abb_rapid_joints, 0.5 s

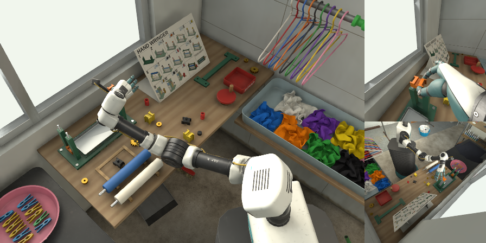R joints 78 29 51 -40 -92 101, 591 -652 225, 42 -46 -78, -60 -79 14, 63, tips 25 37 125, 21 76 127, 4 153 102, -17 145 97, -38 123 86. Torso joints 194. Base. Camera 355 350 1255, -4 -62 -78, -100 6 0
MoveAbsJ [77.6,28.9,51.5,-40.1,-92.1,101.3], vmax, fine, tool0;
g_MoveTo 62.5;
Set_thumb [25.4,36.9,124.5];
Set_index [21.1,75.9,126.9];
Set_middle [4.4,152.9,102.0];
Set_ring [-17.4,145.1,97.2];
Set_little [-38.5,123.1,85.7];
Set_torso [193.9];
Set_base [0.0,0.0,0.0];

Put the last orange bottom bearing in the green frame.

MoveAbsJ [73.8,28.7,50.2,-40.2,-90.7,108.7], vmax, fine, tool0;
g_MoveTo 47.4;
Set_thumb [25.5,47.7,121.4];
Set_index [20.8,63.9,125.1];
Set_middle [4.4,153.0,101.8];
Set_little [-38.8,123.7,84.3];
